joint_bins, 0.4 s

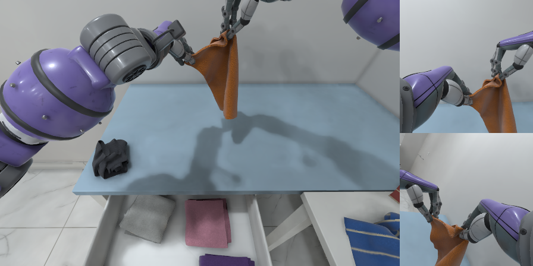R joints 121 40 -69 85 89 -51 0, 651 -69 1156, 30 29 -91, 64 64 42, 1, tips 17 35 125, 21 52 126, 4 51 126, -13 47 121. L joints 91 34 -50 117 21 -71 86, 613 26 1108, 50 -53 -69, -86 -25 -44, 0, tips 16 -38 126, 21 -53 126, 8 -51 126, -12 -47 121. Torso joints 398. Base. Head 0 46. Camera 178 0 1279, 70 0 -72, 0 -100 0

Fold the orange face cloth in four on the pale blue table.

128 128 128 128 128 128 128 0 128 128 128 128 128 128 128 128 128 128 128 128 147 136 117 123 144 136 95 0 128 128 128 128 128 128 128 128 128 128 128 128 128 128 128 128 128 128
